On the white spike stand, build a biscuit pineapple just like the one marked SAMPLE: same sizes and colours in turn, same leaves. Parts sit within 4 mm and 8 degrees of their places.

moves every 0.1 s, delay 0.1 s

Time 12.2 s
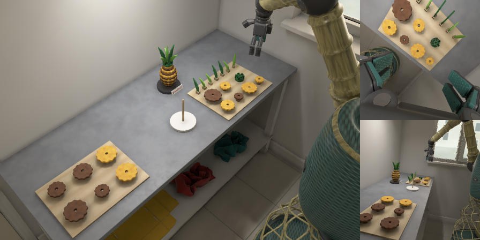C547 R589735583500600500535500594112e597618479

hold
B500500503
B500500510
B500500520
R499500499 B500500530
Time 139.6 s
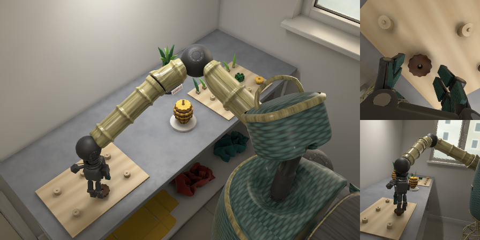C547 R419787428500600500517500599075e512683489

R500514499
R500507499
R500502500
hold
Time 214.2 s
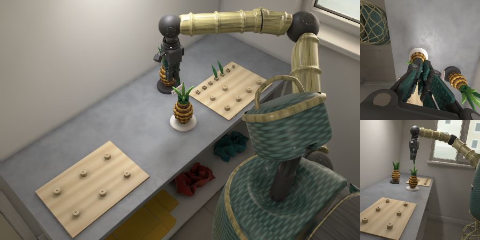C547 R490726519501600501450500587004e609669519

R499532498499493501500
R500520500499496501500
R500510500
hold
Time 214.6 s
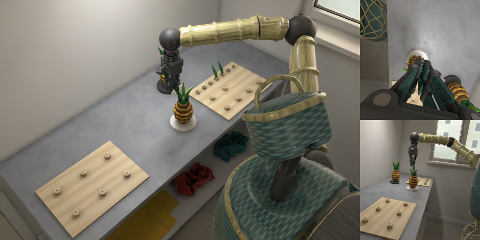C547 R489738518500600500442501581004e609675522

hold
R502504503500503500500
R504509506500506500500
R505512506500506500500
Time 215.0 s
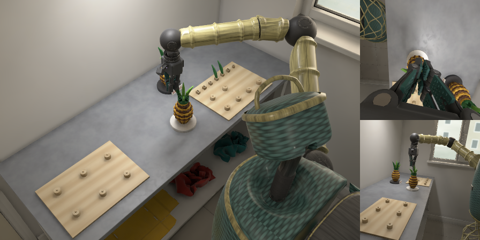C547 R490740519500600499444501583004e609676522

R503512504501504500500
R501509502
R500506500
R500504499
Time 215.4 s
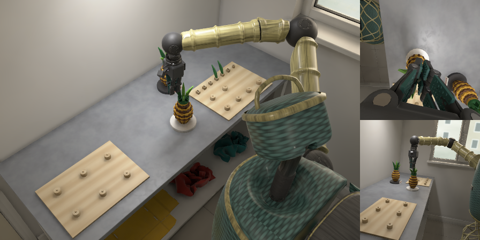C547 R491744521500600500448500586004e611677523

R500504499e500505502
R501504500499500501500
R501505501498500502500
R502505501498500503500
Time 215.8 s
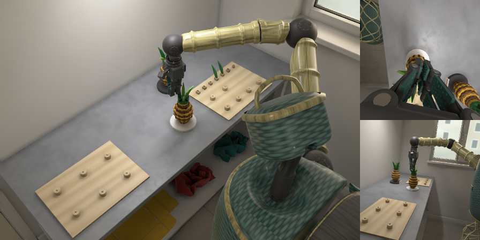C547 R491746521499600499448500586004e611679524

R501504500498500503500
R501502500499500502500
hold
hold
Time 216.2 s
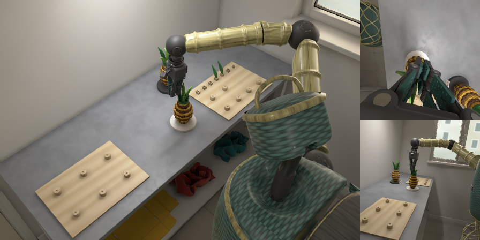C547 R492748521496600497448500586004e614681524

hold
hold
hold
R500500499500500500512
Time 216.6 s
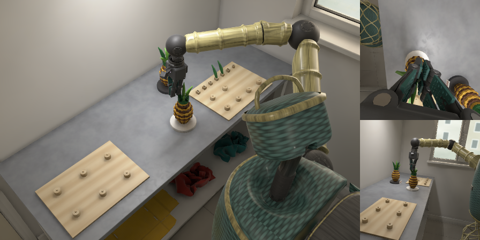C547 R492748521496600497448500586004e614681524

hold
hold
hold
R499498500
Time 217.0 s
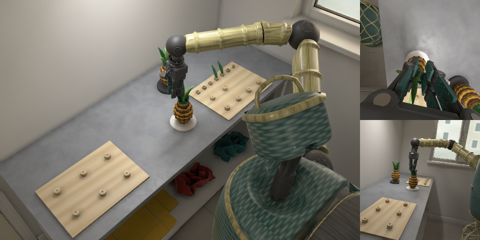C547 R492748521496600497448500586018e614681524

R499491500
R500482499
R500470499500502500500e501490496
R501462502500505499500e501487494
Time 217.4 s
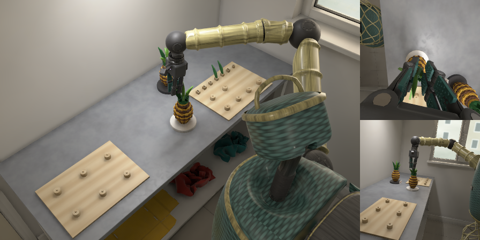C547 R492743521495600497449500586018e614679524

R507464515501512498500e505486493
R515474528501519497500e509490494
R521492538501520497500e513499498
R523510543501518497500e514507501
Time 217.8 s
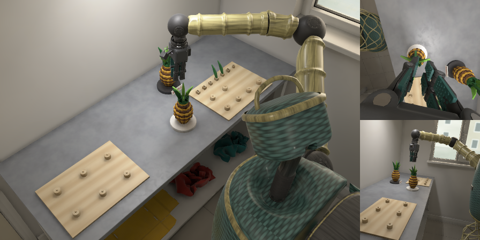C547 R497729529498600499468501595018e617674521

R523517544501517497500e513510502
R523518544501517497500e511509502
R523518543501517497500e510510503
R524519544501517497500e509511503
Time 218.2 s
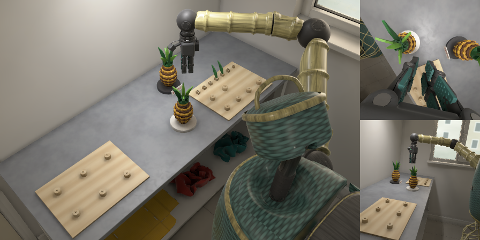C547 R507736549501600499494501600018e622678522

R524520544500516497500e507511503
R524519544500516497500e505510503
R523517544500517497500e502509503
R523517543501517497500e500509503
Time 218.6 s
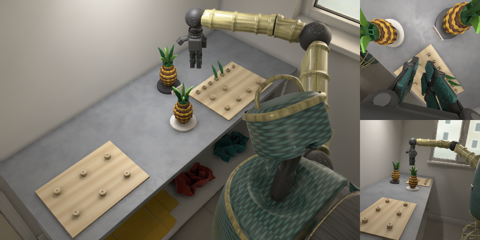C547 R518745568505600498519501598018e625683523

R523519543500516497500e499509503
R523518543500516498500e497509504
R522519542500516498500e494510505
R522521541500516497500e491512506
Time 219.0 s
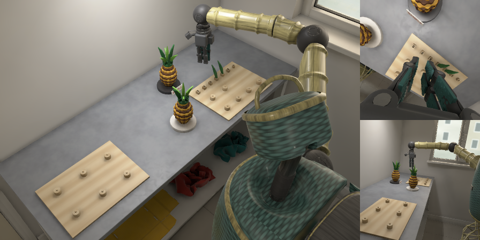C547 R528753588508600495543501590018e625687525

R519525538500515498500
R517529533500514498500
R515531528500512498500
R512531523500510499500
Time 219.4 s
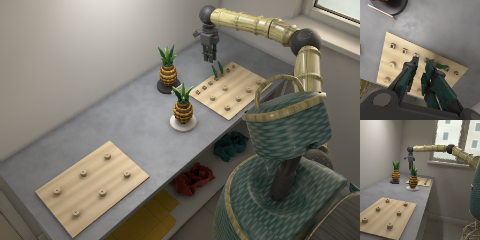C547 R537764604509599491562501579018e620692528

R508525515500508499500e493515505
R505517508500505499500
R501508503
hold
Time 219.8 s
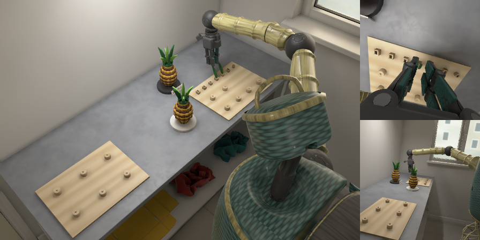C547 R541774610510599489570501572018e617698530

hold
hold
R500506500500500500508
R500513500500499500500
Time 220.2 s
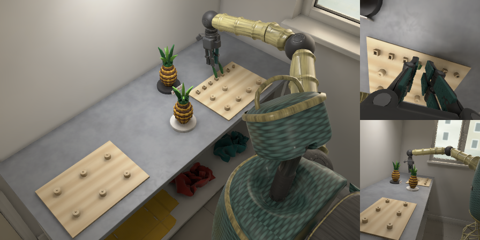C547 R540775610510599490570501572018e616699530

R500519500
R500521499
R500519499
R499514499
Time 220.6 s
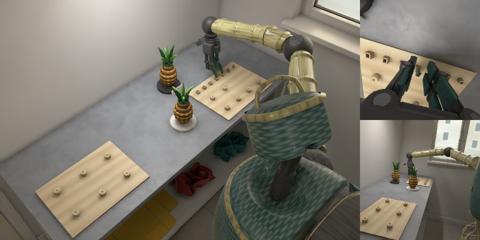C547 R541783610510599490569501573026e616701530

R499506499
hold
R500499499
hold
R500500499500500500481
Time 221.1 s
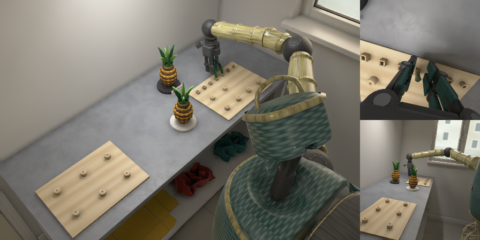C547 R540786610510599490569501573026e615702531

hold
hold
hold
R499499500500500499497
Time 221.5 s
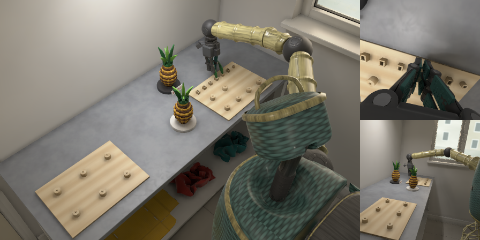C547 R540786610510599490569501573006e615702531

hold
R500498499500500500500
R500491499e504500500
R500483499500499500500
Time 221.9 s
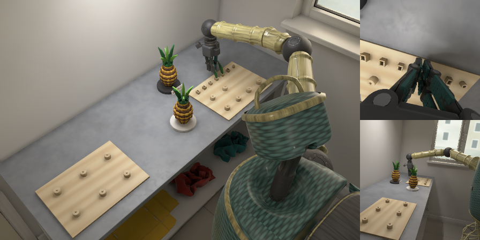C547 R540786610510599490569500573004e615702531

R499477497501492500500
R497474494501483501500
R496473486501475501500
R494475477501470501500e517490495
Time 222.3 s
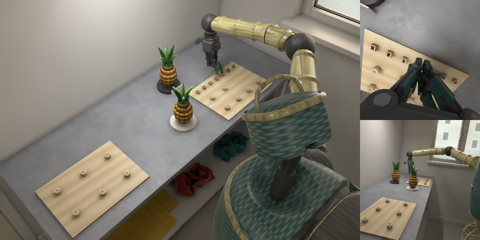C547 R540776608511599492555500583004e617699530

R492477471500468501500e520492494
R491479469500468501500e519492494
R490480468500468501500e518492494
R490480467500468502500
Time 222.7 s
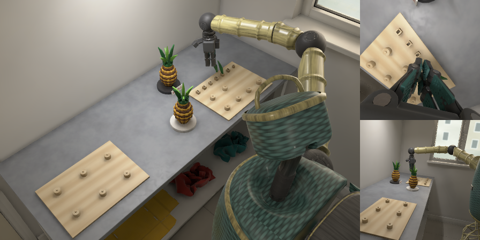C547 R536766596512599499510500600004e625695527

R490480468499468502500
R491480468499467501500
R490480468499467501500e513497495
R491480468499468501500e512499496
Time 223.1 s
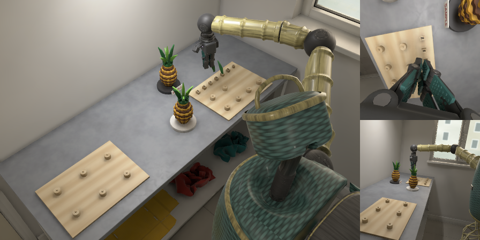C547 R532758582509600504461500592004e632691524

R491480468498468501500e511498496
R490480467498468501500e509496496
R490480467499468501500e507497497
R490480468499468501500
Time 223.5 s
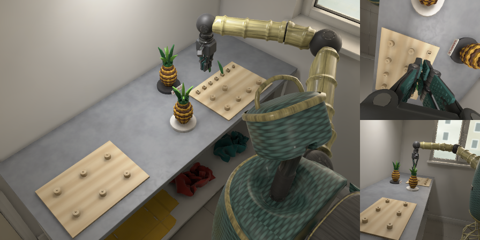C547 R528749568505600506422500562004e637690523

R491481468498468501500
R491481468498468500500
R490480467498468500500e501496498
R490480467498468500500e499497499
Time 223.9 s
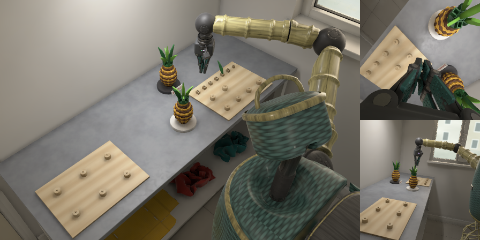C547 R524741554502600506402500518004e640688521

R490480468498467500500e499496499
R490480468498468500500e497495499
R490484467498468500500e495496500
R491488468498467500500e495498501
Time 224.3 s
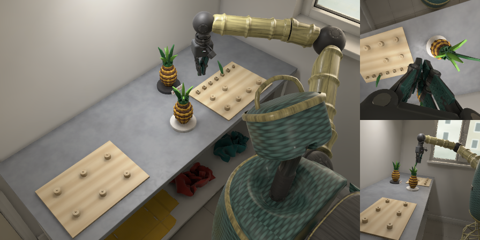C547 R520733540499600504405500469004e639686521

R491494469498467499500
R491501470499468499500
R491510472499470499500
R493516476499474499500
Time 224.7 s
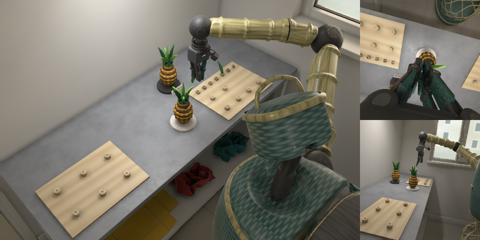C547 R516731526499600502431501428004e636684521

R495517482499481500500e496508504
R497514488499487500500e498509504
R499508495
hold
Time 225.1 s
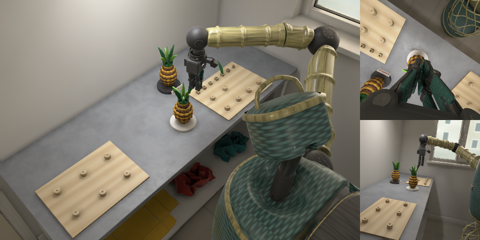C547 R514738520500600501452501412004e634687523

R500500499500500500500
hold
hold
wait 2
R500500500
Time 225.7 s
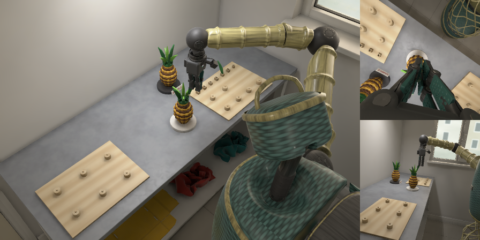C547 R514739520500600501452501412004e634687523

hold
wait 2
R496504502500501500500
R492509503
R492512502499501500500
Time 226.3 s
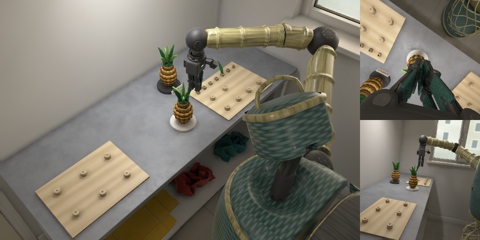C547 R513740520500600500452501413004e633687523

R495511501
R498509501
R499506500
R499504499
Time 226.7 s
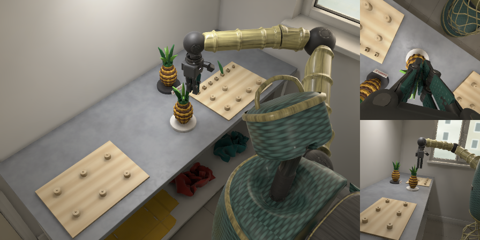C547 R512745521500600500451500413004e631688524

R500503499
R500502499
hold
hold
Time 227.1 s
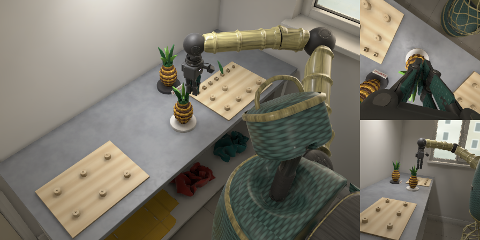C547 R511746521500600500451500413004e631689524

hold
R499502500500500498500
R498504500499500497500
R498505500498500497500
R499504501498501497500
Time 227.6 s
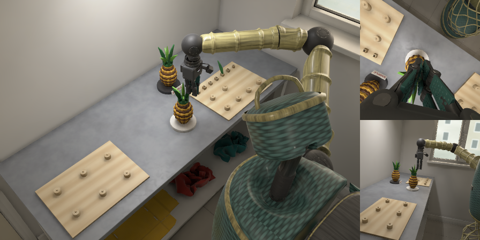C547 R511747521503600498451500413004e630689524

R499502501
hold
hold
hold
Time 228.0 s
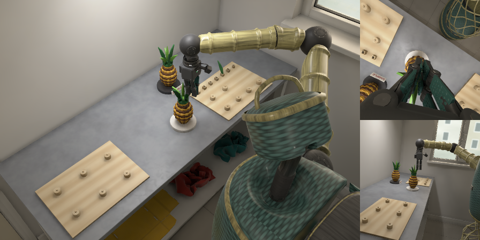C547 R511748521505600497450500413004e628688525

hold
R500500499500499500512
hold
hold
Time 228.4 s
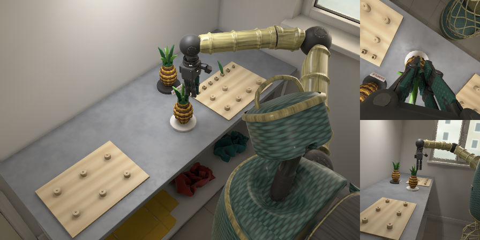C547 R511748521505600497451500413017e628688525

hold
R500497500
R500489500
R499479500500502500500e499494498
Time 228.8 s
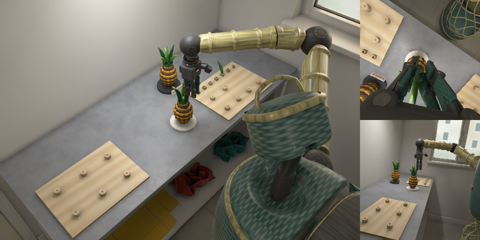C547 R511747521505600497451500413018e628688525

R499469499500505500500e499491497
R501468503500510500500e501490496
R504475510501520501500e506491495
R507488519501528501500e510496496
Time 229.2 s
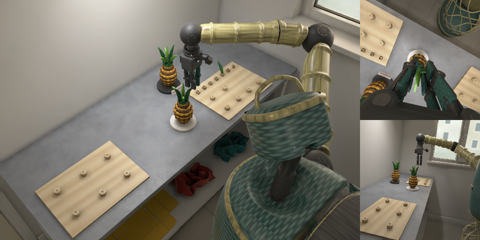C547 R511735523504600497441500419018e628685523

R510500528501531501500e513501497
R512508532501531500500e513506499
R513510534502531500500e513507499
R513510532502531500500e511506499
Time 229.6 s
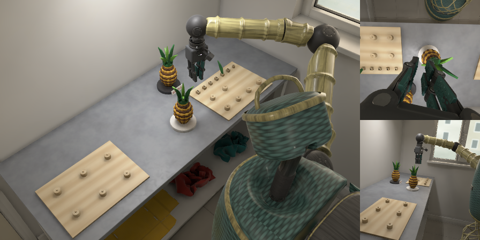C547 R516735535501600497411500455018e633685522

R513510532502531500500
R512510532503530500500
R512510533503531500500
R513510533502531500500e505505500
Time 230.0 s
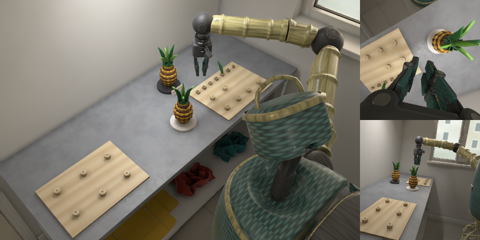C547 R522740550500600500400500500018e638687521

R513510533502531499500e503505501
R513510534502531499500e501503501
R512510533502531499500e499502501
R513510532502531498500e498502501
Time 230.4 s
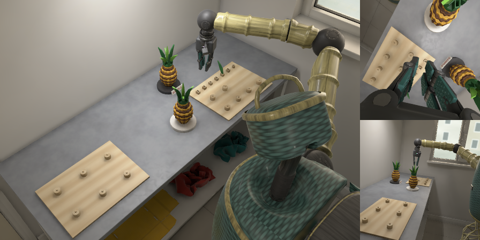C547 R527745565501600502411500546018e639689522

R512509532502530498500e497501501
R512509533502530498500e495501502
R513510532502531498500
R513510533502531498500
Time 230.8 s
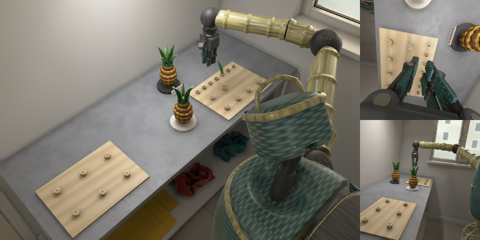C547 R533749579505600502442501581018e637689522

R512510533501531498500
R512510532501531498500e488503504
R513510532501531498500e487504505
R513511532501531498500e486504505
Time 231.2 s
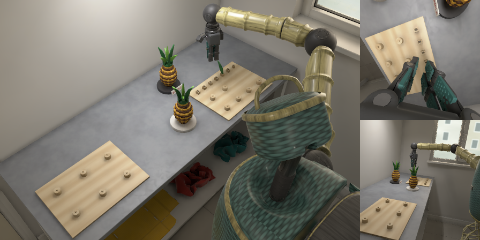C547 R539754594508600500486501599018e633690524

R512513532501531498500e483505506
R511517531500530498500e482507506
R511521529500530498500e481509507
R510525527500529498500e481512507
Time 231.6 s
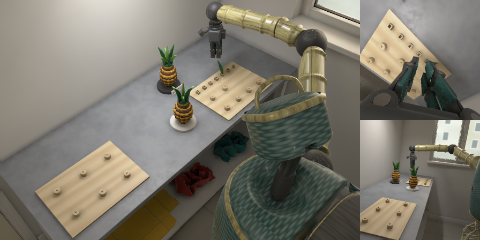C547 R545760608510599495532501595018e625692526

R510528524500527498500e482514507
R507526519500523498500e484514506
R505520512500517499500
R502513507500510500500
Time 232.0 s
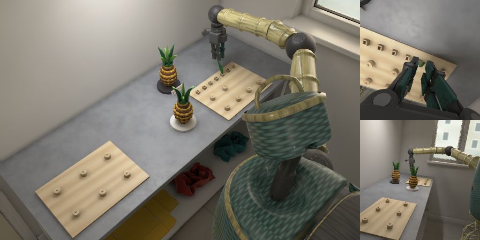C547 R549772618510599490565501576018e617698529

R501505503
hold
hold
hold
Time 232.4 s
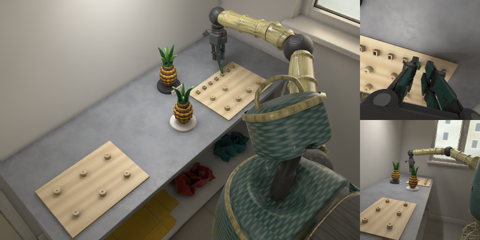C547 R549774619509599490570501572018e616700530

hold
R499499498
hold
hold
hold
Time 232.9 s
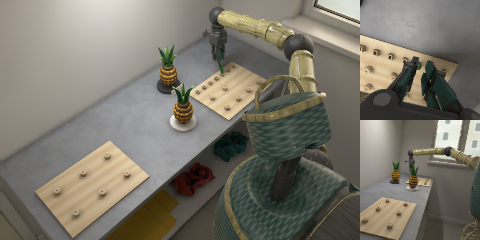C547 R549774619509599490569501572018e616700530

R500506499500500499508
R500513499500499499500
R500519500
R500521500
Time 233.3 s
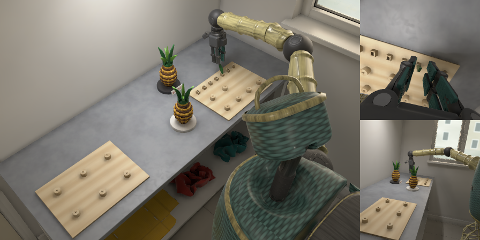C547 R549778619510599490569500573026e615701530

R500518499
R499514499
R499507499
hold
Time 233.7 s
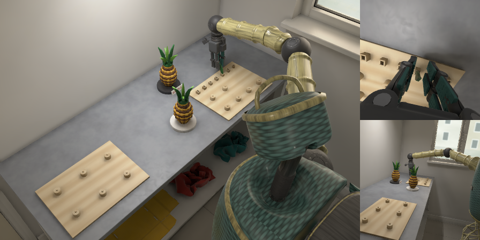C547 R549786619510599490569500573026e614704531

hold
hold
hold
R500499500500500500481
hold
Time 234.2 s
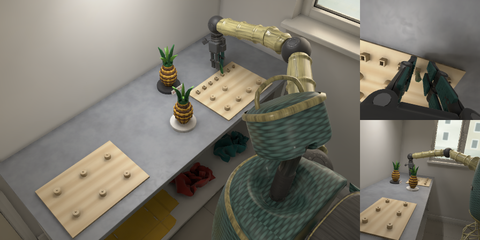C547 R549786619510599490569500573026e614704531

hold
hold
R499499499500500500497
hold
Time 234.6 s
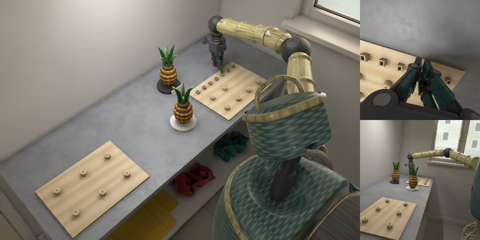C547 R549786619510599490569500573006e614704531

R500495499
R500488499e503497499
R498479497500502500500e505494497
R496472493501505501500e507488497
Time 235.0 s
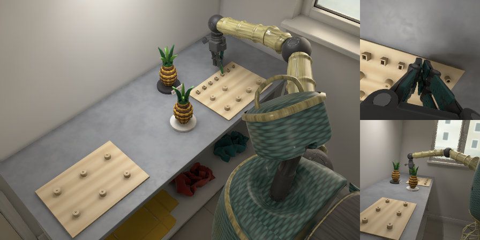C547 R549784619510599490569500573004e615703531

R490470483501508501500e511484495
R481471470501510501500e515482493
R475475460501511501500e516483493
R474478457501512501500e515484493
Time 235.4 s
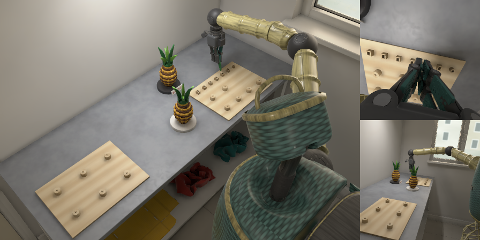C547 R545772612508599491576500565004e620697529

R474479456501512501500e512484493
R473479456501512501500e509484493
R473478457501512501500e506484493
R473478457501512501500e503484494
